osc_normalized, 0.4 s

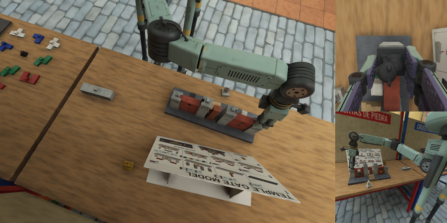R 561 564 161, 0 21 -98, 100 0 0, 36. Base. Camera 891 274 761, -36 -8 -93, -34 94 5

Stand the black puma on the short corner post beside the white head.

[0.001, 0.002, -0.057, 0.000, 0.000, 0.000, 0.54, 0.000, 0.000, 0.000]
